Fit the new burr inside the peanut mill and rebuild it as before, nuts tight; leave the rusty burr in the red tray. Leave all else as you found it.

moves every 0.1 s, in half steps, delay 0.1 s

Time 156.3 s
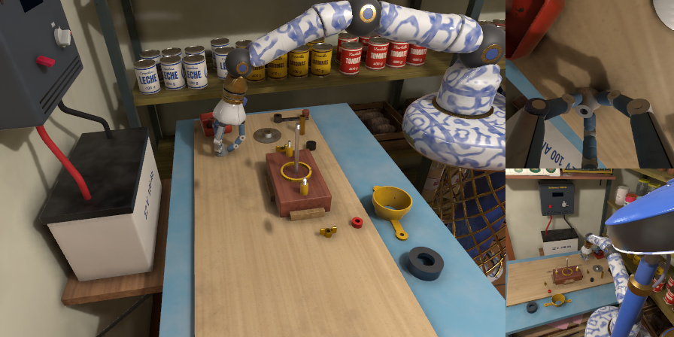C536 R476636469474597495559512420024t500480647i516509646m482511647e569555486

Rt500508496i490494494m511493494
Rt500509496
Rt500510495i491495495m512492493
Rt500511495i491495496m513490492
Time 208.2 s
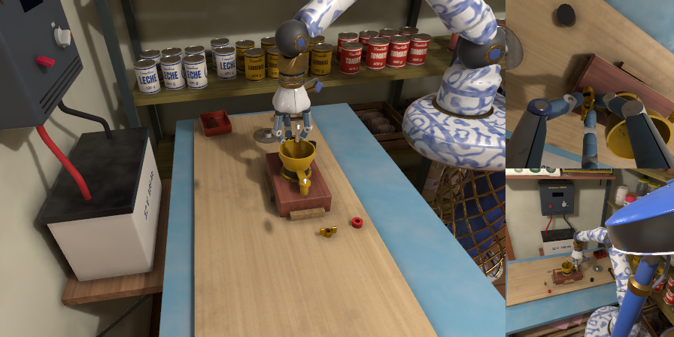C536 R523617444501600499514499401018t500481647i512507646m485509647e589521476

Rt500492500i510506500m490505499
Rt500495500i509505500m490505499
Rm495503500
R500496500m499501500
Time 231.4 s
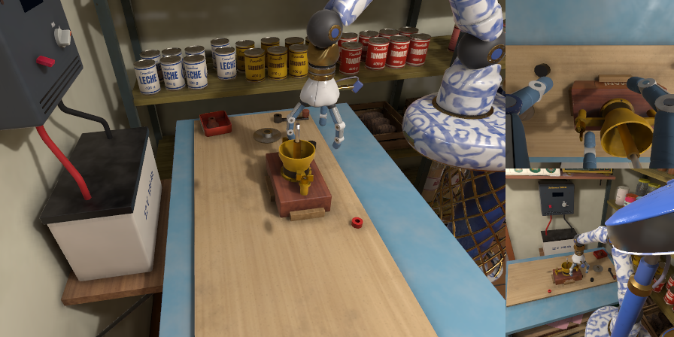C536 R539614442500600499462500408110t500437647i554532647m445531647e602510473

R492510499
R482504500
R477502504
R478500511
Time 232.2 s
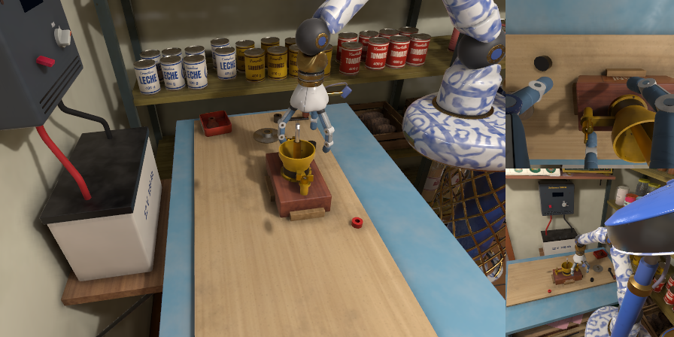C536 R534617446501600499462500407109t500437647i554532647m448534647e597513474

R519498528m497496500
R528500520m498495500
R534498508m500494500
R534500497m503495501
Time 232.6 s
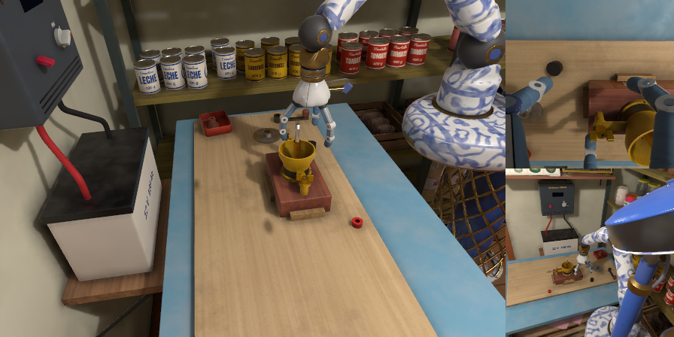C536 R537617452500600499462499407113t500437647i554532647m442534646e600511477

R529500485m505496501
R521500476m506498501
R513498470m506498501
R504498468m506499501
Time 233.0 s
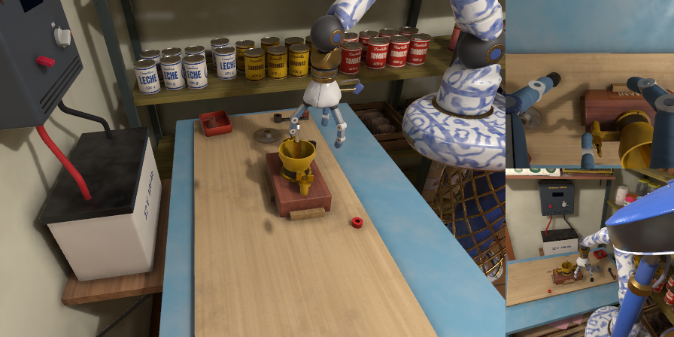C536 R543617449500600500461500408111t500437647i554532647m442528646e604508476

R491500468
R481502472m504502500
R472502480m502504500
R468502491m500506500
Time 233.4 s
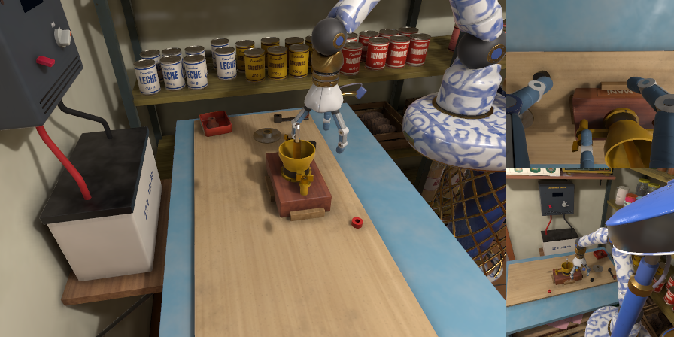C536 R541617443500600500461500408106t500437647i554532647m448524647e601511473

R466500503m498508499
R469500516m496509499
R476500527m494507499
R485502532m493504499
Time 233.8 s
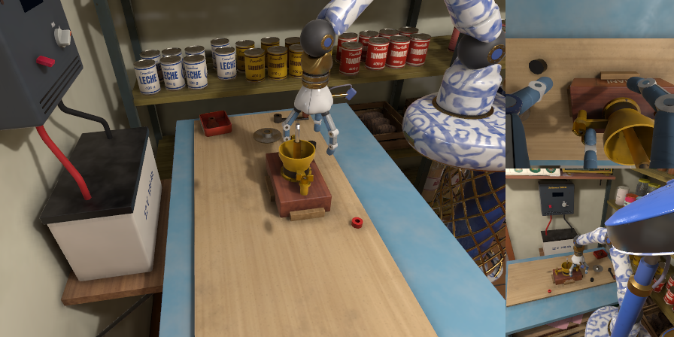C536 R535617443500600500462500407107t500437647i554532647m452531647e598513473

R499500533m493503499
R511500533
R519500528
R528500520m498496500
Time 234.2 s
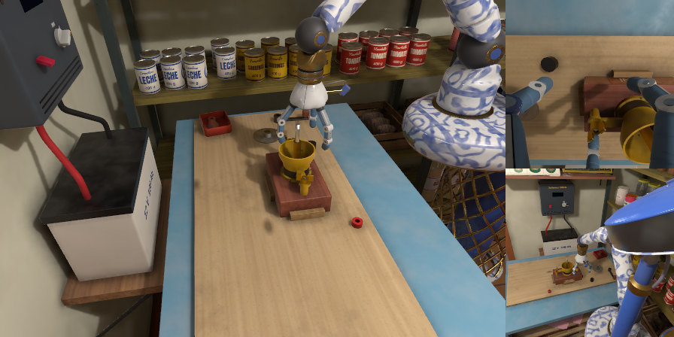C536 R535617450500600499462499407114t500437647i554532647m444540645e599512476

R534498508m501494501
R534500497m503492501
R530500482m505490502
R522500473m507490502
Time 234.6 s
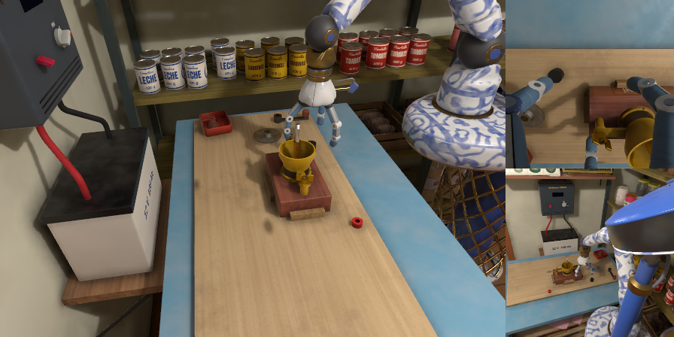C536 R540617452500600499462499408116t500437647i554532647m439537645e602509477

R512500468m508492502
R502500466m508496501
R489500470m506498501
R479500473m506502501
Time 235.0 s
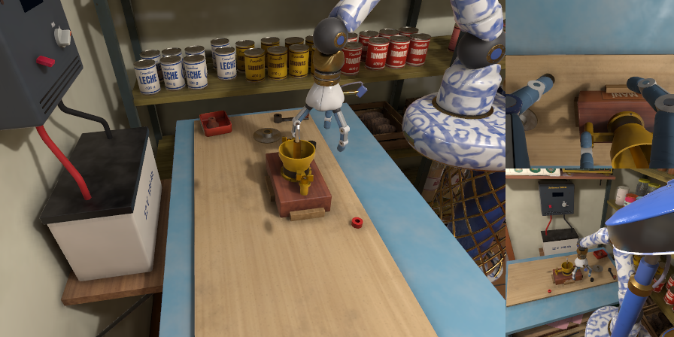C536 R543617445500600500461500408109t500437647i554532647m445524647e603509474

R470500481m503505501
R466502492m501508500
R467502505m497507499
R469502516m495508499
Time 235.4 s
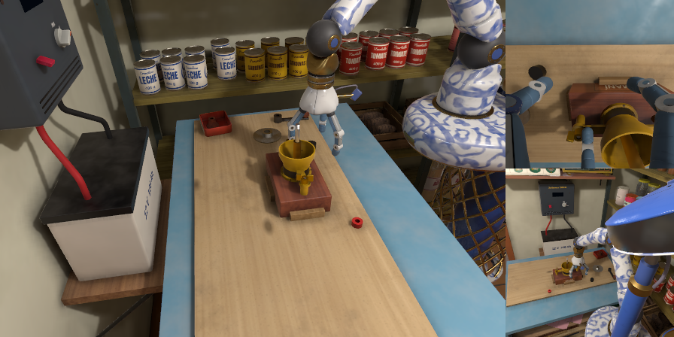C536 R538617442500600500462500408104t500437647i554532647m452525648e599512473

R476500527m492506499
R487500533m491504499
R501500534m492502499
R511500533
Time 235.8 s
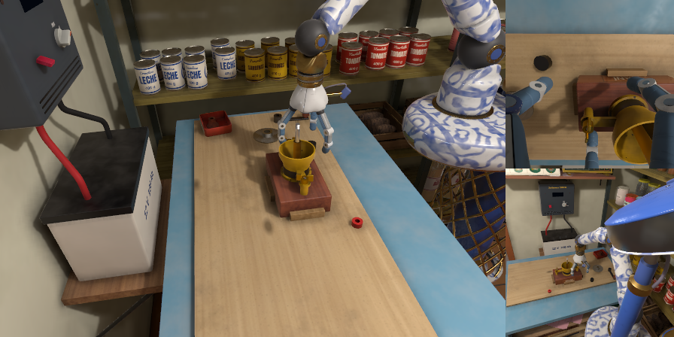C536 R534618446501600499462500407110t500437647i554532647m449535647e597514474

R521500527m496498499
R530500519m499496500
R532498506m501494500
R533498495m503492501
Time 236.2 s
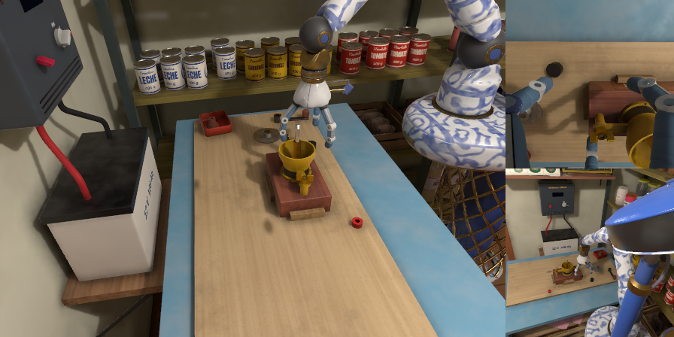C536 R537618452500600499462499407115t500437647i554532647m440538645e600511477

R530500482m505492501
R523500475m507494502
R510500470m509496502
R499500466m508497502
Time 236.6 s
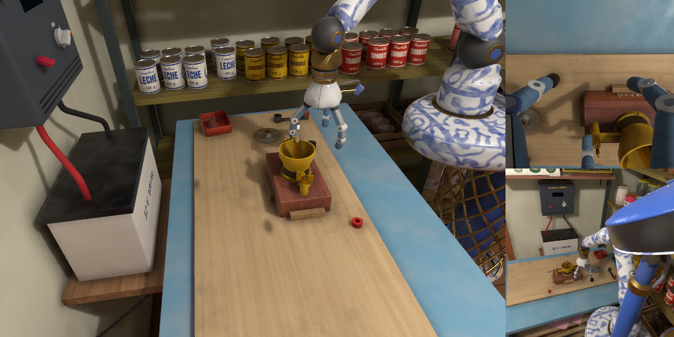C536 R543618448500600500461500408112t500437647i554532647m441529646e603509475

R488500468m507499501
R479500473
R471500483m502503500
R466502492m499505500
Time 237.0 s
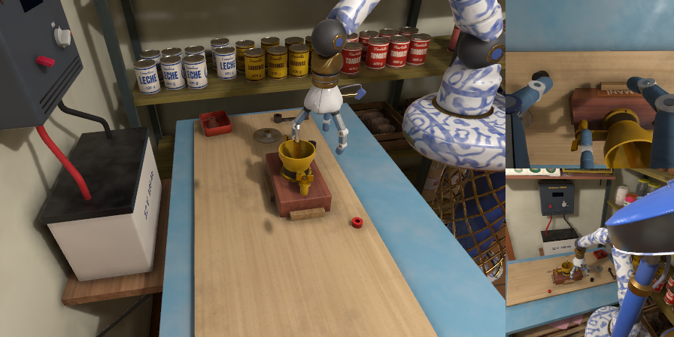C536 R541618443500600500461500408105t500437647i554532647m449523647e600511473

R473502502m497508500
R484502509m495509499
R492500509m494508499
Rm492506498
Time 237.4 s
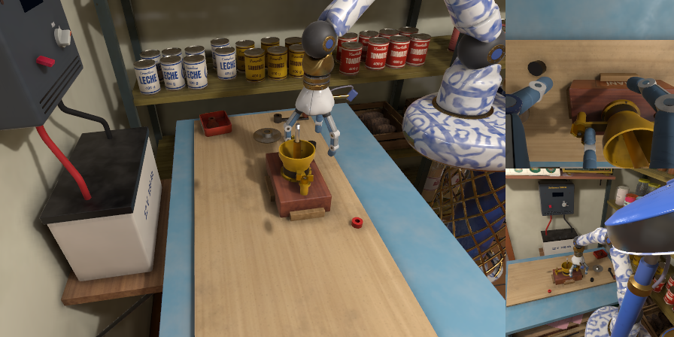C536 R537618442500600500462500408106t500437647i554532647m452529648e598513473

Rm492504499
Rm492502499
Rm493501499
Rm494500499
